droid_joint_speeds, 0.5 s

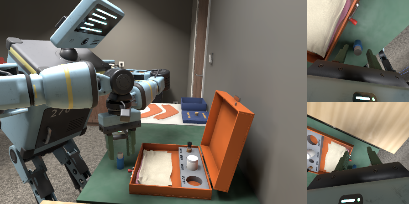R joints 130 33 -93 99 -85 91 -88, 526 -149 181, 6 -3 -100, -45 -89 0, 54. L joints 121 14 -101 111 87 -80 56, 391 1 64, 0 0 -100, -66 -75 -1, 56. Torso joints 373. Base. Camera 877 -565 476, -49 83 -25, 86 51 2

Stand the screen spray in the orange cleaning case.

[0.00, 0.00, 0.00, 0.00, 0.00, 0.00, 0.00, 0.51, -0.07, -0.01, -0.05, -0.03, -0.08, 0.04, 0.00, 0.63, 0.000, 0.000, 0.000, 0.000]
